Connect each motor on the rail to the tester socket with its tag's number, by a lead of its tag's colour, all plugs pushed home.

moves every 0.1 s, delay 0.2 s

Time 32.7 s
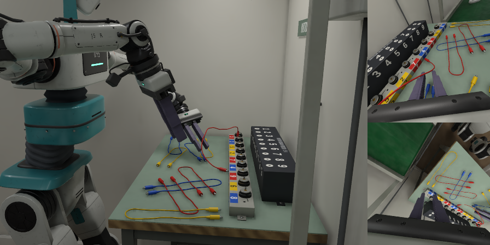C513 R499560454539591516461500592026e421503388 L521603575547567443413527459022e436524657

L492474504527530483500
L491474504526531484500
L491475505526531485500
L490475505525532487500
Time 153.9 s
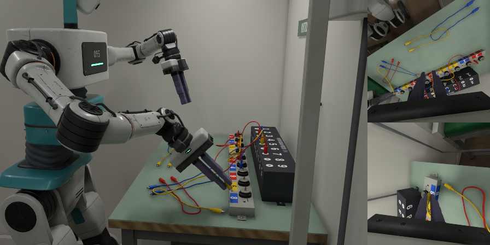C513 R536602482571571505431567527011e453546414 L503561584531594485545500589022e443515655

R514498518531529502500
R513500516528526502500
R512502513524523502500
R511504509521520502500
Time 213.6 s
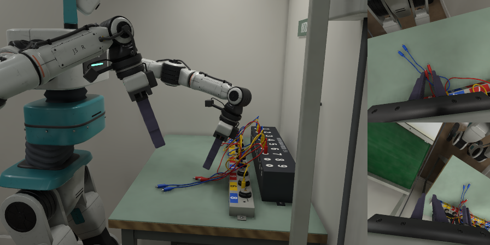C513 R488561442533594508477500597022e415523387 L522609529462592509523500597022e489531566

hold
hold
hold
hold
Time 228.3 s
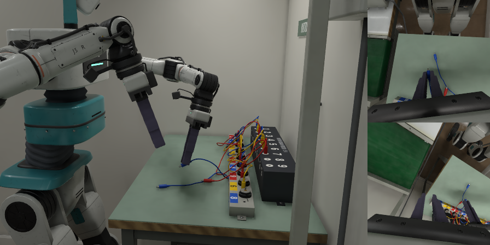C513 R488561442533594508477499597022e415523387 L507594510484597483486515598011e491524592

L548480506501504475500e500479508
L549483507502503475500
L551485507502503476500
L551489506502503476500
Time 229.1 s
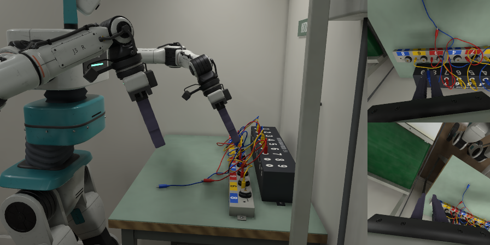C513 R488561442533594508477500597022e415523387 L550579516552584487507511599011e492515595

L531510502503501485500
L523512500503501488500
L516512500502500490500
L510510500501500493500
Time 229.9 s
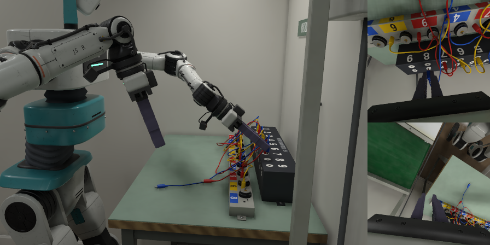C513 R488561442533594508477500597022e415523387 L570586517578562491511500599011e492523590

hold
L500503500500500499500
L500507500
L499508500500500499500
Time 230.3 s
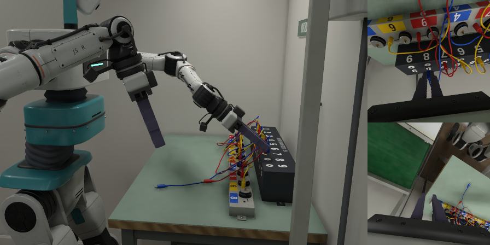C513 R488561442533594508477500597022e415523387 L570586517578561491511500599011e492523590

L499507500
L499508500
L499509500
L499511501500500501500
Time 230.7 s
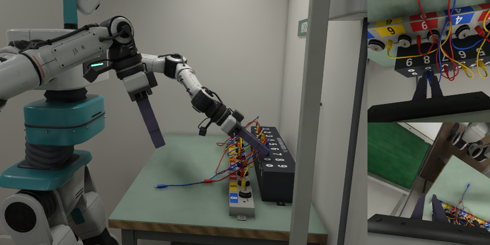C513 R488561442533594508477500597022e415523387 L570590517579561491511500599011e492525590

L498515501
L497519501500500503500e499505498
L496521502e499504498
L495522502
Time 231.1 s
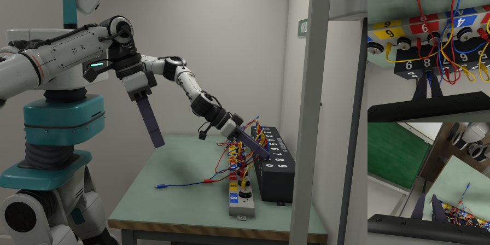C513 R487560442533594508477500597022e415523387 L570592517580559491511500599011e491527589

hold
L497515501
L498508501501500505500
L499504500
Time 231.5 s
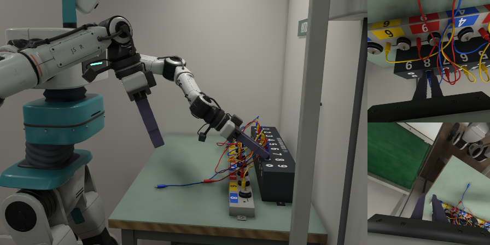C513 R487561442533594508477500597022e415523387 L570592517581558491511500599011e491527589

L499502500500500502500
hold
hold
L499501500500500501511
hold
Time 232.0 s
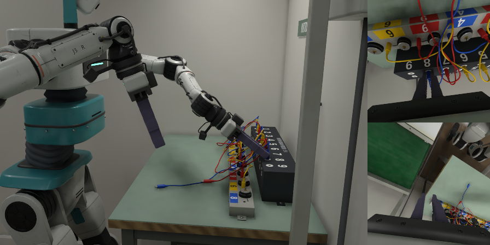C513 R488561442533594508477500597022e415523387 L570592517579560491511500599011e491527589

hold
hold
hold
hold
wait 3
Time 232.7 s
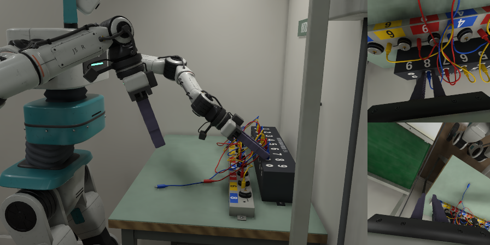C513 R488561442533594508477500597022e415523387 L570592517579561491511500599022e491527589

L497495501
L490490502
L480482503500500502500
L470476505500500506500e501480513
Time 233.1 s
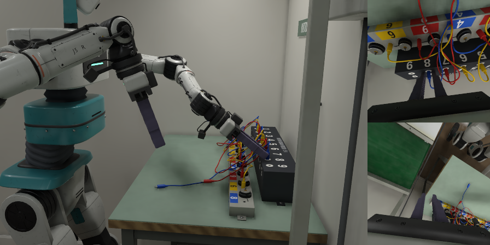C513 R488561442533594508477500597022e415523387 L568590517579561491511500599022e491526591

L463478507500499514500e500474515
L460485508501498522500
L461496508501498526500
L462507508501498528500
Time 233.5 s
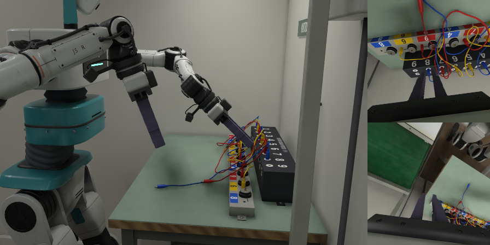C513 R488560442533594508477499597022e415523387 L552581520566575492510502599022e491516597

L467517508501498528500
L471525507501498528500
L476530505501497527500
L481531505502497526500e502514482
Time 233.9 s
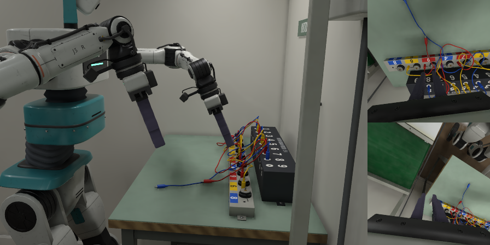C513 R488561442533594508477500597022e415523387 L539586523535593494506504600022e491515598

L485531504502498524500
L489529503502498521500
L493525502502498518500
L496522501502498515500
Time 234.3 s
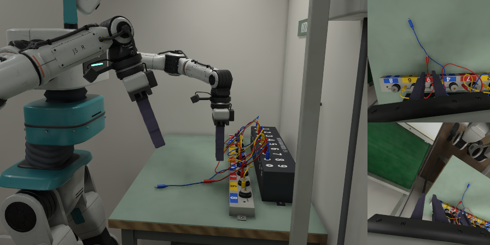C513 R488561442533594508477500597022e415523387 L531601525493600497500503600022e492524588

L498518500502498512500
L499513501501499509500
L499509501501499505500
L500505501501499503500
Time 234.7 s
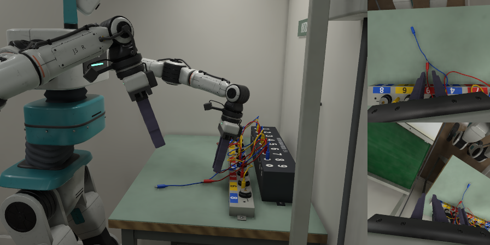C513 R488561442533594508477500597022e415523387 L529609525473596499498501600022e491530574

L500502501
L500501500
hold
hold
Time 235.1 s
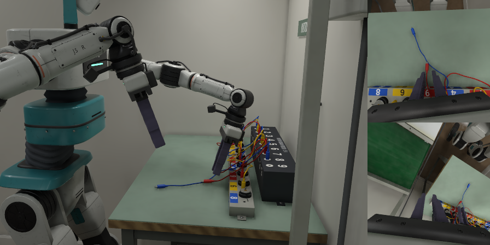C513 R488561442533594508477500597022e415523387 L529611525470596499497500600022e490531570

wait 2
L497502499500502499497
L493504498499504497500
L489510498499506496500
L488515498499508495500
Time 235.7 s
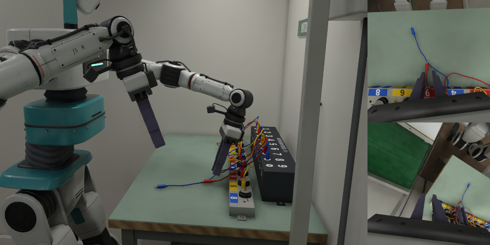C513 R488561442533594508477500597022e415523387 L528611525471596500499500600022e490532571

L490516498500508495500
L494513498500507496500
L497510499500505497500e500500503
L499507500
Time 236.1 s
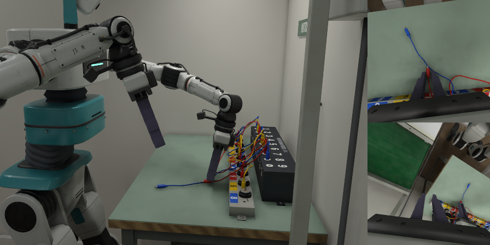C513 R488561442533594508477500597022e415523387 L524617524479598502510500600019e490534578

L500502500500501499500
L500501500
hold
hold
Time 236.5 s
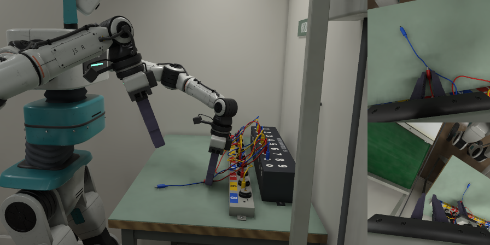C513 R488561442533594508477500597022e415523387 L523619524482598503514500599019e490534579

hold
L500501500500500501481
hold
hold
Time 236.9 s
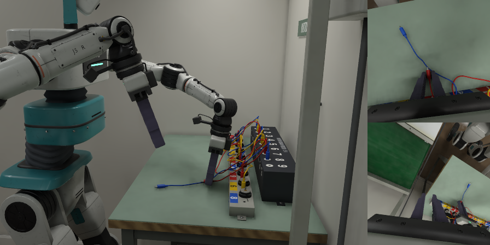C513 R488561442533594508477500597022e415523387 L523619524482598503515500599019e490534579

hold
hold
hold
L500498499499500499500
L500493499499500497500
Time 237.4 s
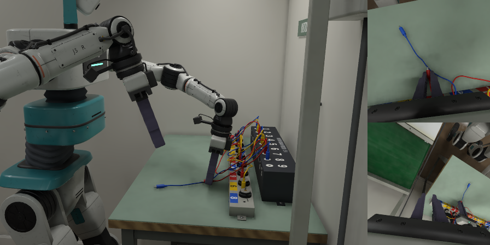C513 R488561442533594508477500597022e415523387 L523619524481598503515500599011e490534579

L504485498499500493500
L507477497498500487500
L511472494498499482500
L517469491497499478500
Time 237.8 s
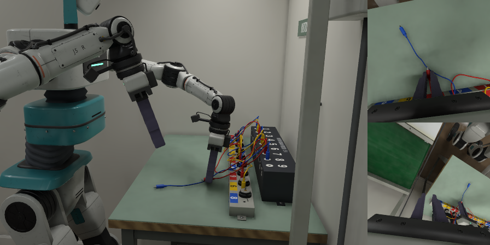C513 R488561442533594508477500597022e415523387 L524615523490599502515500599011e491530585

L521469489497500476500
L523471487497500476500e501481507
L526473486497499476500e501484501
L527474486497499476500e501488497
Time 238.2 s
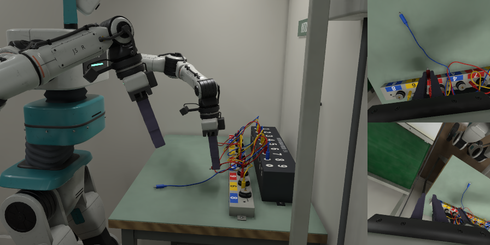C513 R488561442533594508477500597022e415523387 L532602519524597498514499599011e492521591

L528476485497500475500e501493493
L530478485497500475500e501496490
L532480484496500475500
L533482483496500476500
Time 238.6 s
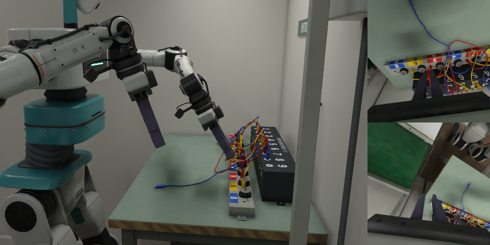C513 R488561442533594508477500597022e415523387 L544590513558581494512498599011e492517588

L532486485497500477500
L530490487497500478500
L527495488497500481500e498515484
L523500491498500484500e498513483
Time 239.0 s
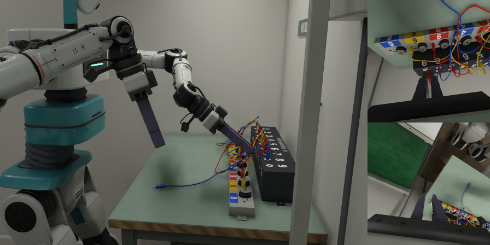C513 R488561442533594508477500597022e415523387 L558583506583556491511499599011e492522582

L518503494498500487500
L514506496498501490500
L509506497499501493500
L505505499500500495500
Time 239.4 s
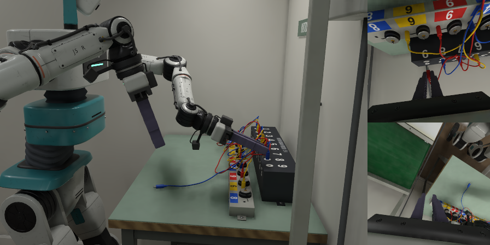C513 R488561442533594508477500597022e415523387 L567583503592537490511500599011e492527577

L502503500500500497500
hold
hold
L500500500
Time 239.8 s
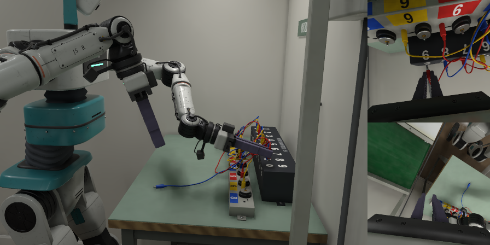C513 R488561442533594508477500597022e415523387 L569585502595529489512500599011e491531575

hold
hold
L501503500500500499500
L501506499500500498500
L501508499
